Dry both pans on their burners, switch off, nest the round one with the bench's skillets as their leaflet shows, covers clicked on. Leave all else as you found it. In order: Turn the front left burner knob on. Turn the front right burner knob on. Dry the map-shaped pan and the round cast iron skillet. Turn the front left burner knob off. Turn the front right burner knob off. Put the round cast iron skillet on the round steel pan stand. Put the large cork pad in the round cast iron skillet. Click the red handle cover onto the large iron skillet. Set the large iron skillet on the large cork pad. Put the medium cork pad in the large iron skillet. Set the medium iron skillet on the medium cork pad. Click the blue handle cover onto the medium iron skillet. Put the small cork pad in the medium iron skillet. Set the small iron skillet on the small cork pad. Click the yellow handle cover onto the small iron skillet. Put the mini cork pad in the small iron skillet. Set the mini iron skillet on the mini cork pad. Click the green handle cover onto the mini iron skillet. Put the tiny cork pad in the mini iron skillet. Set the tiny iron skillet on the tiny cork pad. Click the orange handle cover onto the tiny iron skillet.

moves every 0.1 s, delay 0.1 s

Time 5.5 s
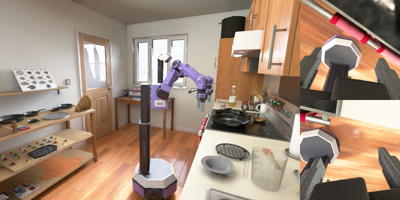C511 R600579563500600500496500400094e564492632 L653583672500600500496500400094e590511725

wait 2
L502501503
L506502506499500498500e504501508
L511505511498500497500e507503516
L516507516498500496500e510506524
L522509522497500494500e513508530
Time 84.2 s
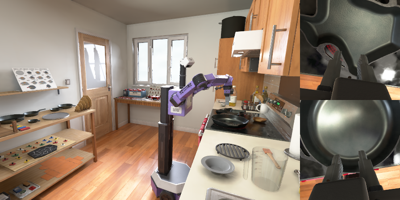C511 R673576603508600496457500410030e596521563 L715582682508600496457500410030e673549756

hold
hold
hold
hold
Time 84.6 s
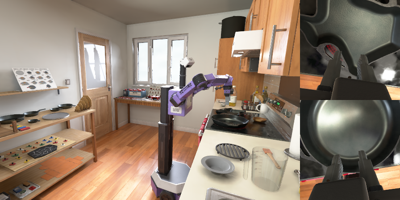C511 R673576603508600496457500410030e596521563 L715582682508600496457500410030e673549756

hold
hold
hold
hold
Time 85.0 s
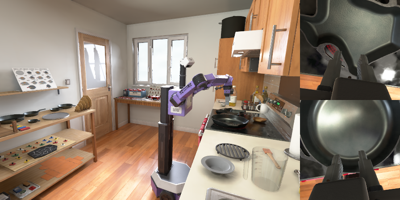C511 R673576603508600496457500410030e596521563 L715582682508600496457500410030e673549756

hold
hold
hold
hold
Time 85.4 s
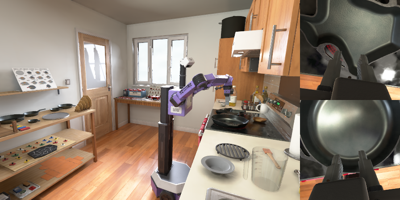C511 R673576603508600496457500410030e596521563 L715582682508600496457500410030e673549756

hold
hold
hold
hold
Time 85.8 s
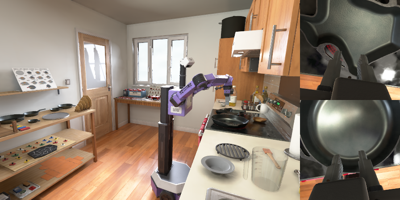C511 R673576603508600496457500410030e596521563 L715582682508600496457500410030e673549756

hold
hold
hold
hold
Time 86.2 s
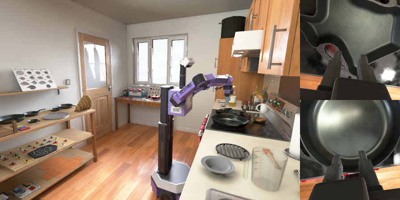C511 R673576603508600496457500410030e596521563 L715582682508600496457500410030e673549756

hold
hold
hold
hold
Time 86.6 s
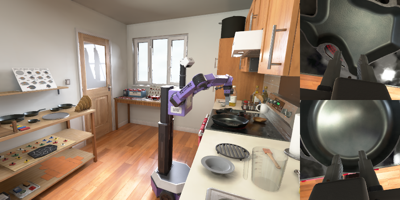C511 R673576603508600496457500410030e596521563 L715582682508600496457500410030e673549756

hold
hold
hold
hold
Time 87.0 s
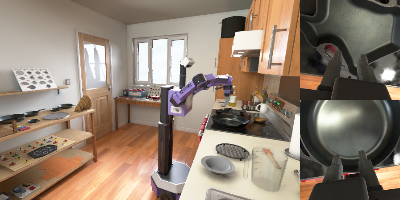C511 R673576603508600496457500410030e596521563 L715582682508600496457500410030e673549756

hold
hold
hold
hold
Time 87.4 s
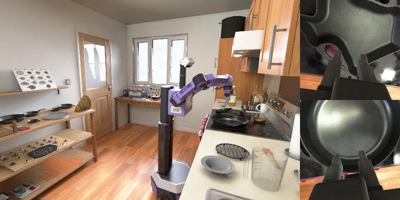C511 R673576603508600496457500410030e596521563 L715582682508600496457500410030e673549756

hold
hold
hold
hold
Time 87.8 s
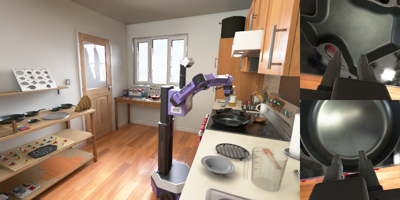C511 R673576603508600496457500410030e596521563 L715582682508600496457500410030e673549756

hold
hold
hold
hold
